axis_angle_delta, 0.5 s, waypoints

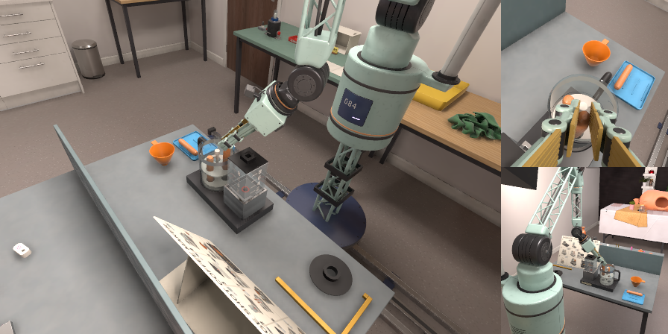R 673 -124 222, 26 -56 -78, -87 -49 6, 16. Camera 1118 428 767, -53 -52 -68, -75 66 7

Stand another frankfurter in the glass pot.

position: 0.0 0.0 -1.0; rotation: 0.87 -0.39 -0.32 0.1; gripper: 1.6
